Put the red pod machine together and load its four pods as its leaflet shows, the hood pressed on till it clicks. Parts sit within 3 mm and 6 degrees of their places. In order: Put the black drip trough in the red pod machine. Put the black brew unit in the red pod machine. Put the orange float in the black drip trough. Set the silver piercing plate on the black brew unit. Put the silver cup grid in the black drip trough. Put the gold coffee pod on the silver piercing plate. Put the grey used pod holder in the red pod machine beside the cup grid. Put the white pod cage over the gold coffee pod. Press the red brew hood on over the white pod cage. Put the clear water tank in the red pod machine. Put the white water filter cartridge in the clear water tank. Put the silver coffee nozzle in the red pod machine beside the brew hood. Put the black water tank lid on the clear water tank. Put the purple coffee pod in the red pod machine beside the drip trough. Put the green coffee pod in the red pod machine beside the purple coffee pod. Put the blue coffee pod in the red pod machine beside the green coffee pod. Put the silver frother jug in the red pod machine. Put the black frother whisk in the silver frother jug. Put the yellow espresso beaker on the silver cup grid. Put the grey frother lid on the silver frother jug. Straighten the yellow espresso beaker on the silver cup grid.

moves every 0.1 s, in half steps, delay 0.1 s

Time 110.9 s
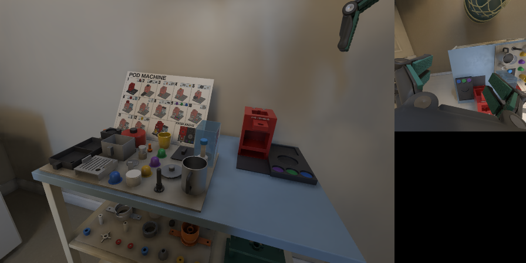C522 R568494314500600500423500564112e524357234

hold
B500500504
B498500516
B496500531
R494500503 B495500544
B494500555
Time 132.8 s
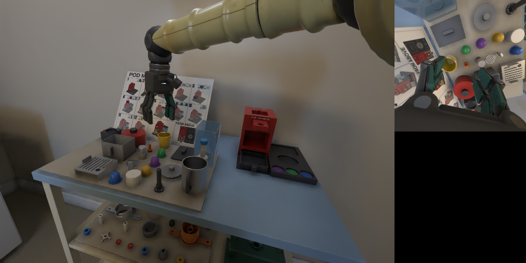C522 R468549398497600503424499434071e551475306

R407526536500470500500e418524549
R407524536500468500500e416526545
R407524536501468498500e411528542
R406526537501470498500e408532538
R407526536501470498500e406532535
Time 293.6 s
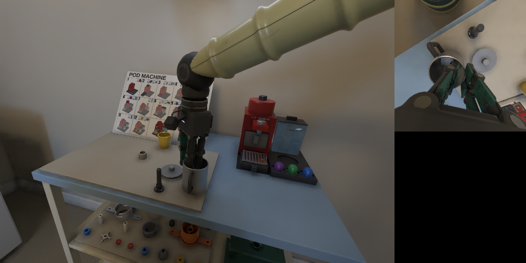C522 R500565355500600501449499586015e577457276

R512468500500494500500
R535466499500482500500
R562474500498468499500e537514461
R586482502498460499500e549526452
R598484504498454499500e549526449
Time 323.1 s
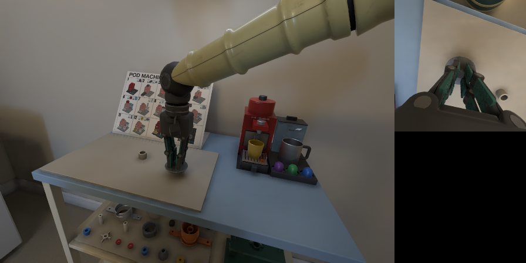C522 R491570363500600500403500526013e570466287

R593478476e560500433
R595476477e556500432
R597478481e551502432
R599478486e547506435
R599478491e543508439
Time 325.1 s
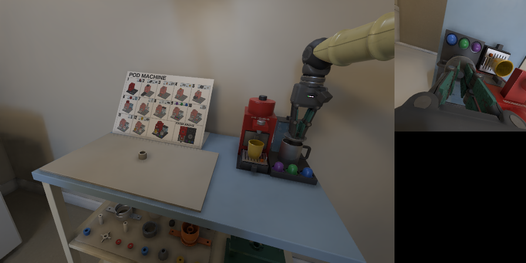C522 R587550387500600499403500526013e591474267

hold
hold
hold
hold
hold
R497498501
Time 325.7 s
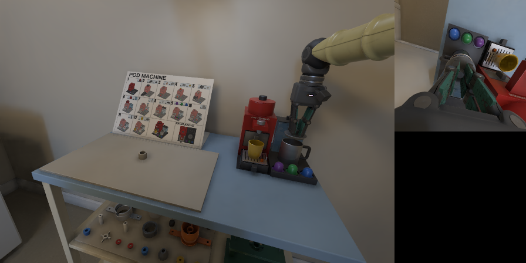C522 R588550390500600500403500526013e589474270

R496498503
hold
hold
hold
R499508497
R498516495
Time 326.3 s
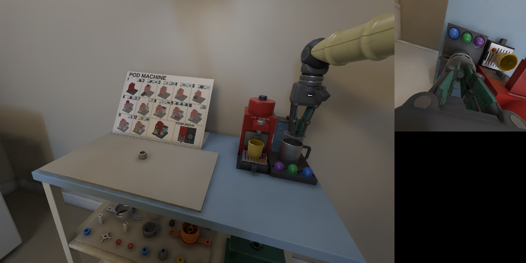C522 R588550390500600500403500526013e588474271

R500522496
R499522497
R498522499
R500518500
R500510500
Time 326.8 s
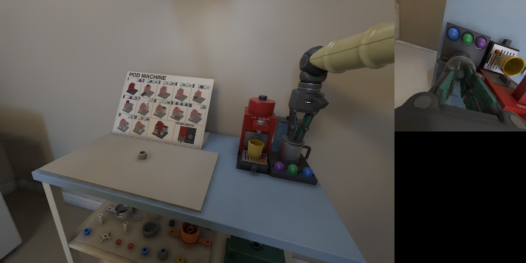C522 R588555389500600500403500526013e589476271

hold
hold
R498500499500500500510
R498500499500500500508
hold
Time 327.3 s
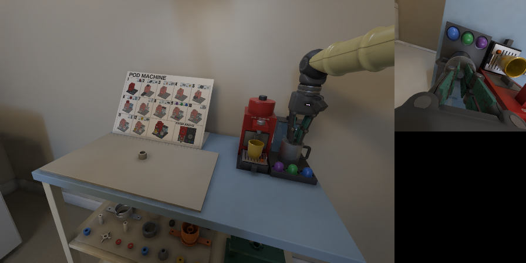C522 R588557389500600500403500526017e589477271

hold
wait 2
R496482498
R495468493501500498522
R486462476509500496500e521482457
R475464459519500494540e540482428
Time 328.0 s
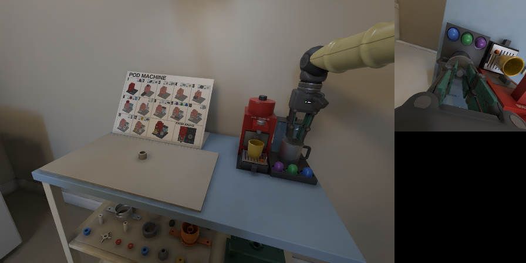C522 R588554389501600501403500526026e589475269

R468462446523500495526e544480412
R466460442523498495538e541480404
R462460440523498495500e539490405
R464462441523500495531e536498410
R469468449521500495500e528502424
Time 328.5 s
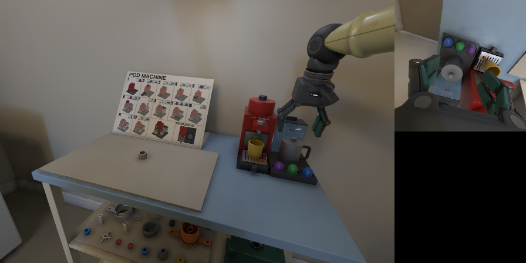C522 R579543375506597522403501525095e601470245

R474474460515500497500e521506441
R485486478508500498500e511504467
hold
hold
hold
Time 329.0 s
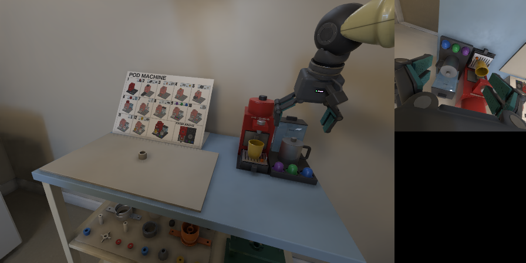C522 R574538366510594534403501525111e605471232

hold
hold
R484512500511500497484
R468526500522500494463
R457532499529500493500
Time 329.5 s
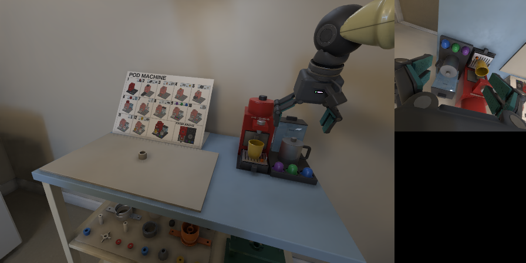C522 R573539366510593537403501525111e606471232

R454534500532500492460
R453536499532498492460e512532486
R452536501534498492460
R452536501534500492475
R453536499533500493500
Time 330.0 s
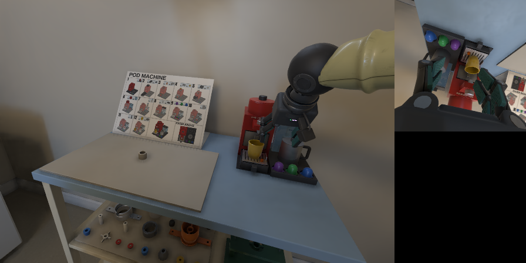C522 R561549366517577561403501525070e609478228

R455532498531498494500
R462528499526498494500
R478516499515500497500
R491506500505500498500
hold
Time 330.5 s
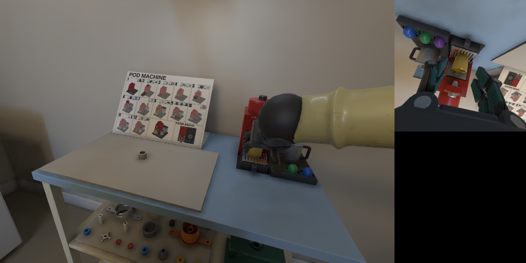C522 R551556366520559578403500525064e610485231

hold
hold
hold
R504506518
R507512536
R512516545
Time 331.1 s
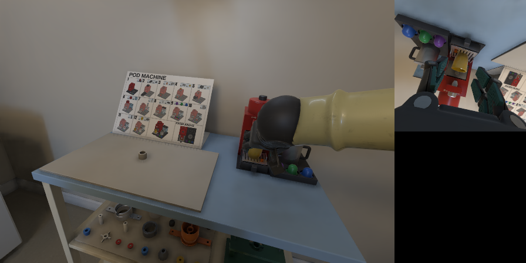C522 R551557367520559578403500525064e609485232

R510514544
R511514543
R509514542502500501500
R508512534
R505512528
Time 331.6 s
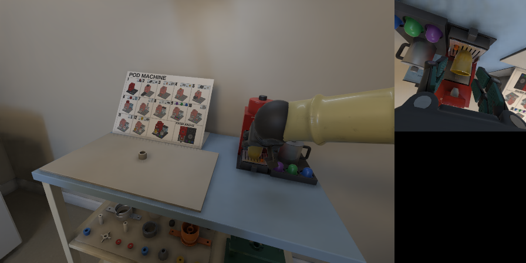C522 R554562380520559578403500525064e606485241

R504510525500500500500
R505510523
R502506513
hold
R498498499
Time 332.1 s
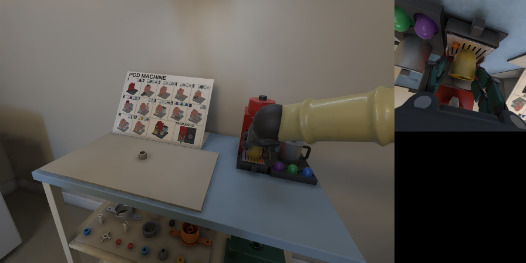C522 R556565386520559578403499525064e604485247

R498498499500500500475
hold
hold
hold
hold
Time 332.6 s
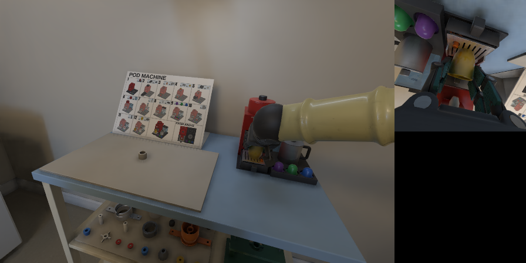C522 R556564386520559578403499525049e604485247

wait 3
R499500502500500500511
hold
hold
R498498499
hold
hold
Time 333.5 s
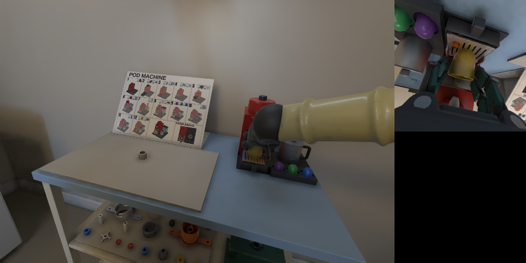C522 R556565386520559578403499525060e604485247

hold
R495492484
R490482465
R486476451
R486476447
R483478443
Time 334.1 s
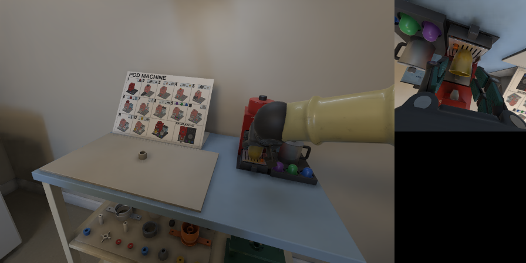C522 R554561379520559579403499525060e606485241

R484476441497500501507
R499474456490500501500
R520472477482500504517e503482470
R533468491474500506500e499472477
R543464496467500509513
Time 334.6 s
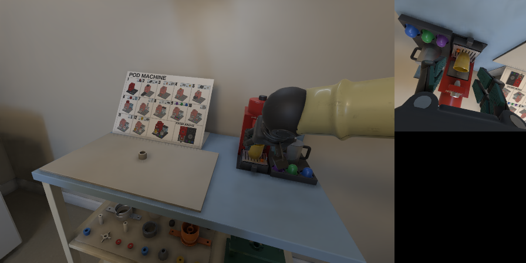C522 R553554367519564574403499525077e609483230

R547460498466500508500
R547460498466500508514
R547460498465500510500
R546460500466500508512
R544462499467500507500e487476523
